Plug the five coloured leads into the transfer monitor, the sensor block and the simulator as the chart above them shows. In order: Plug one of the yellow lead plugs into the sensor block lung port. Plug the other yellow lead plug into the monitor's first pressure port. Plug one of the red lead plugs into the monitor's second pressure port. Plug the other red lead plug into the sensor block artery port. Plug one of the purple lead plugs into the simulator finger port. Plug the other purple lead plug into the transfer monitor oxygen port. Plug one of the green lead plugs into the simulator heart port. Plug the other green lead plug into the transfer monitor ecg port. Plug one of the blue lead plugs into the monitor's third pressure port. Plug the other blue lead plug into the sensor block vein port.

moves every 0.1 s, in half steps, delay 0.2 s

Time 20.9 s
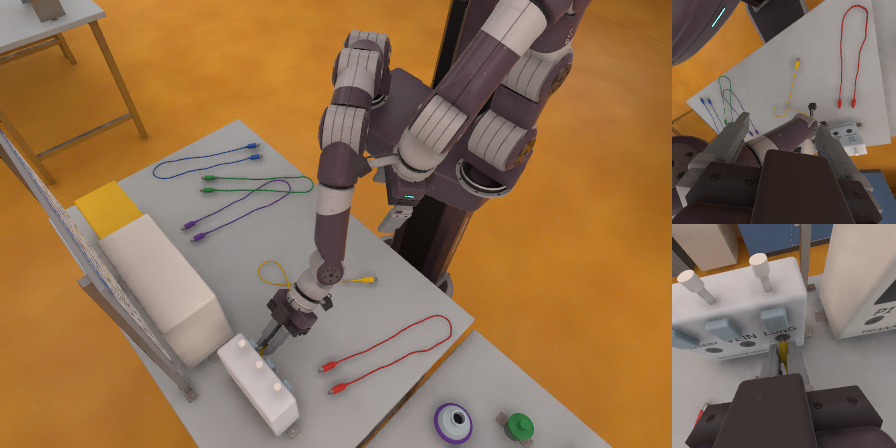C554 R466726330444564448432500574013e507635402 L525654375478596518504519402094e580564405

R489498491
R487498489
R485498487
R485498487
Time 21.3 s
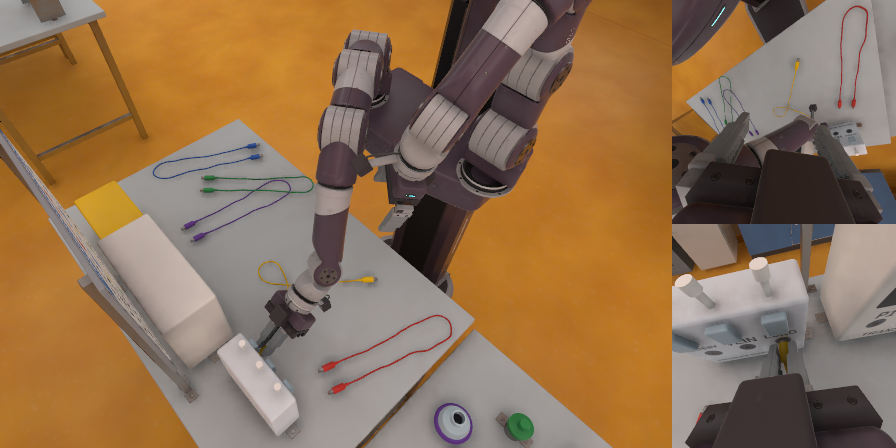C554 R465726330444565449432500574013e506635402 L525654376478596518504519402094e580564405

hold
hold
R496498498
R502498504
R504498504
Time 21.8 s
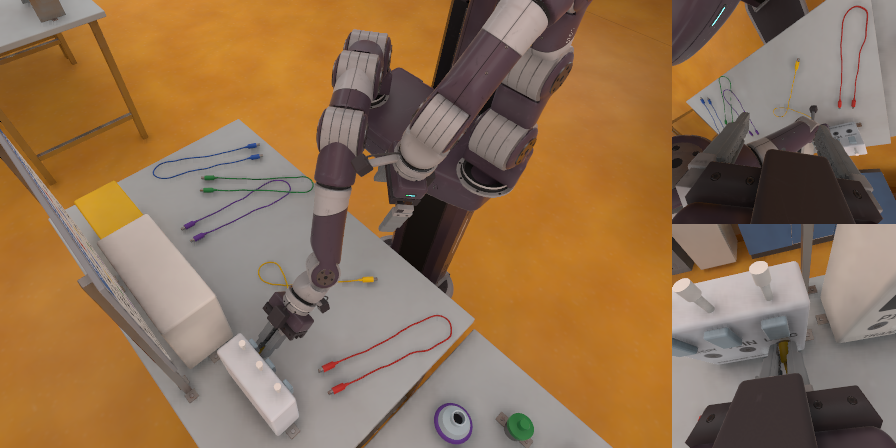C554 R465726329444565449432500574013e505636402 L525654375478596518504519402094e580564405

hold
hold
hold
L500502496496504500500
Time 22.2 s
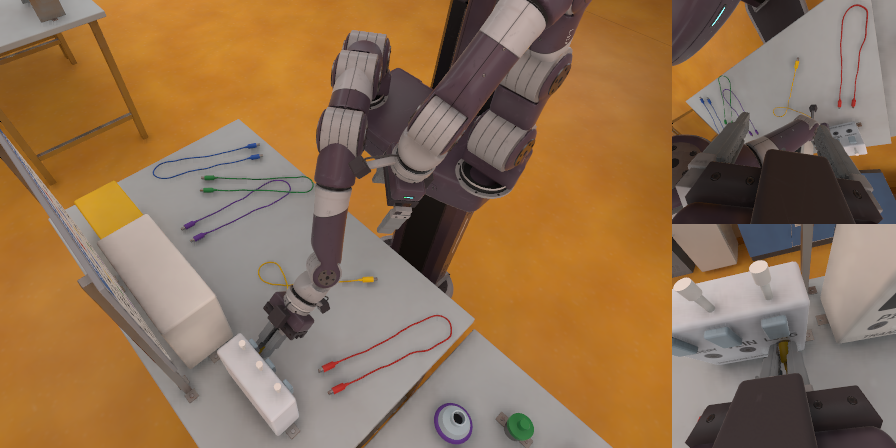C554 R465726329443564448432500574013e506635402 L524654375478596518504519402094e580564405

L501512480490510501500
L503528458480522503500
L504542434470534502500
L507552414460546501500
